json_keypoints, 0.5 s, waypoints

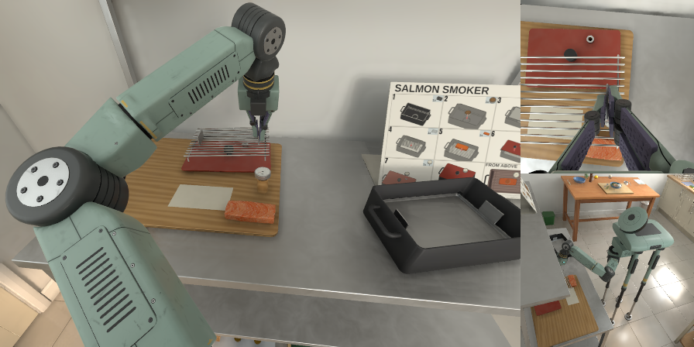R 777 70 176, 36 4 -93, 10 -100 -1, 3. Base. Head 6 38. Camera 242 9 457, 78 8 -62, 11 -99 0
{"arm": {"points": [733.8, 65.4, 287.5, 776.3, 81.7, 175.9, 778.5, 59.1, 175.8]}, "base": [0.0, 0.0, 0.000], "head": [0.106, 0.664]}

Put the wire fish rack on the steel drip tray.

{"arm": {"points": [686.2, -128.2, 288.3, 728.2, -111.3, 176.7, 731.1, -131.1, 176.6]}, "base": [0.0, 0.1, 0.000]}
